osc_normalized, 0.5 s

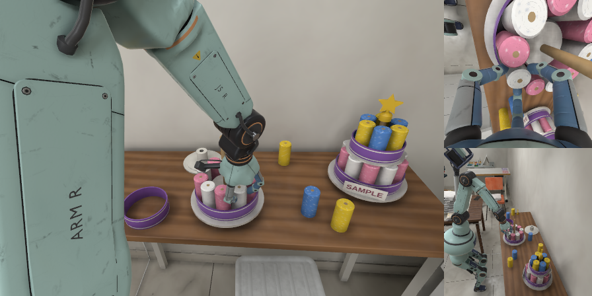R 388 -132 113, 29 4 -96, 87 -42 25, 37, tips 0 -27 146, 23 13 146, -24 13 146. Base. Camera -82 -164 559, 83 12 -55, 10 -99 -7

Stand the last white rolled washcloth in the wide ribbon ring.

[0.000, 0.000, 0.000, 0.000, 0.000, 0.000, 0.32, 0.000, -0.059, 0.009, 0.058, 0.037, 0.009, -0.061, 0.036, 0.009, 0.000, 0.000, 0.000]
